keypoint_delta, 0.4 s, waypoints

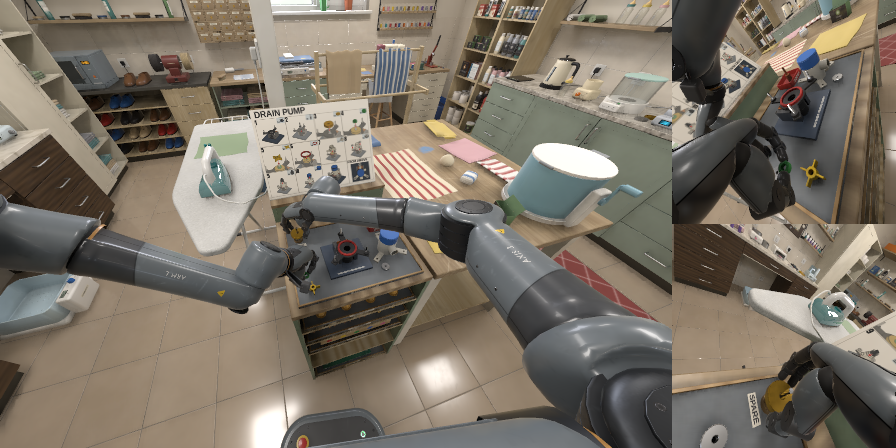R -133 564 516, -1 100 0, -89 -1 46, 47, tips 16 15 123, 26 78 125, 6 78 125, -13 40 62. L -87 552 338, 0 100 0, -38 -1 -92, 4, tips 17 -32 108, 25 -60 108, 6 -46 63, -14 -43 56. Base. Head -6 46. Camera 619, 0 71 70, 100 0 0

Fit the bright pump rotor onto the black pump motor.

R514484492484505509476491513t500499500i500500500m500500500r500499503 L500500500502500504498500496t501496499i500505497m500500500r500500500 B500500500 E499500
